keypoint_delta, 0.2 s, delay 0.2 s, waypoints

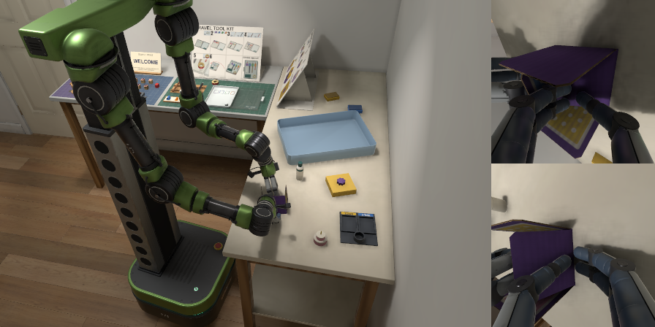R 48 1172 1013, 27 84 48, 5 48 -88, 4, tips 0 -11 146, 12 10 146, -12 10 146. L 56 1157 1084, 24 78 -57, 18 55 82, 6, tips 0 12 146, 12 -11 147, -12 -11 147. Base. Camera 1999, -4 67 74, 100 6 0

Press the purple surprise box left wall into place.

R501500499498498506498502499t500500499i500501500m500500500 L500517494501502503500497495t500500500i500500500m500500500 B500500500
